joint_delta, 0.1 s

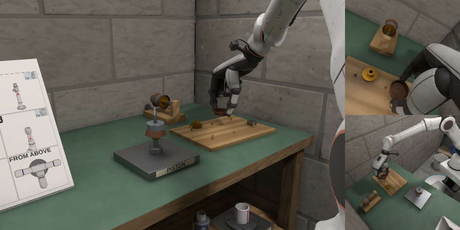R joints 25 42 72 25 52 -69, 778 -203 829, -2 14 -99, 99 17 0, 28, tips 22 31 177, 22 100 178, 9 61 96, -14 58 86, -30 57 78. Torso joints 385. Base. Camera -91 280 1095, 90 -32 -28, -34 -94 -1

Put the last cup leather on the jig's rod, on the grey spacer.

R493457508468530528485t501507499i501494499m500500496r500501496l500501498
